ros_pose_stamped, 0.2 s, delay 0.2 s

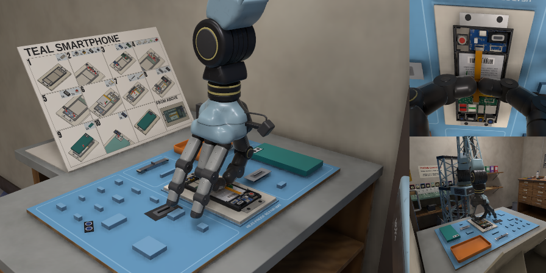R 464 -317 899, -1 -1 -100, 36 93 -2, 1, tips 0 -14 158, 30 110 168, 0 10 160, -30 110 168. Camera 226 430 1308, 32 -87 -37, -94 -35 0
pose: {position: {x: 0.4643, y: -0.3170, z: 0.8995}, orientation: {x: -0.185, y: -0.983, z: 0.008, w: 0.003}}
gripper: {position: 0.0007}
thumb: {thumb_x: 0.0000, thumb_y: -0.0136, thumb_z: 0.1581}
index: {index_x: 0.0303, index_y: 0.1104, index_z: 0.1679}
middle: {middle_x: 0.0000, middle_y: 0.0104, middle_z: 0.1604}
ring: {ring_x: -0.0303, ring_y: 0.1098, ring_z: 0.1677}

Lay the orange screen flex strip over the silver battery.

pose: {position: {x: 0.4644, y: -0.3172, z: 0.8962}, orientation: {x: -0.190, y: -0.982, z: 0.016, w: 0.008}}
gripper: {position: 0.0000}
thumb: {thumb_x: 0.0000, thumb_y: -0.0121, thumb_z: 0.1573}
index: {index_x: 0.0303, index_y: 0.1101, index_z: 0.1676}
middle: {middle_x: 0.0000, middle_y: 0.0065, middle_z: 0.1585}
ring: {ring_x: -0.0303, ring_y: 0.1099, ring_z: 0.1676}
